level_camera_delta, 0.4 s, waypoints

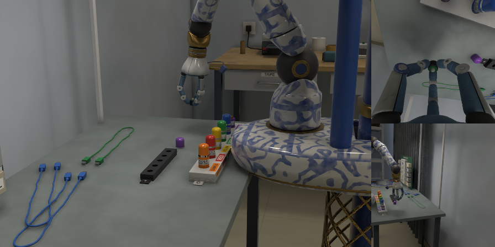R 17 377 1584, -11 99 2, -52 -4 -86, 16, tips 0 -16 146, 13 8 146, -13 7 145. Base. Camera 489, -1 28 96, 100 2 0

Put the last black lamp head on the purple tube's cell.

R595503479500492499485t500510495i488490493m510493495 B500500500
